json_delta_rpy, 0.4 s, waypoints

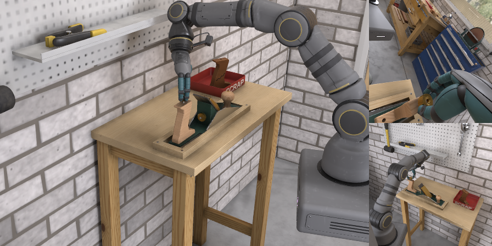R 501 -35 149, 0 1 -100, -19 98 1, 18, tips 13 24 104, 20 54 105, 5 55 105. Base. Camera 247 1173 669, 18 -88 -44, -98 -22 3

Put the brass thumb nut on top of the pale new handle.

{"arm": {"position": {"x": -0.7, "y": 0.1, "z": -3.7}, "grip": 0.04, "thumb": {"thumb_x": 1.0, "thumb_y": 11.0, "thumb_z": -3.1}, "index": {"index_x": -1.0, "index_y": -6.0, "index_z": -1.8}, "middle": {"middle_x": -0.2, "middle_y": -5.4, "middle_z": -1.9}}}
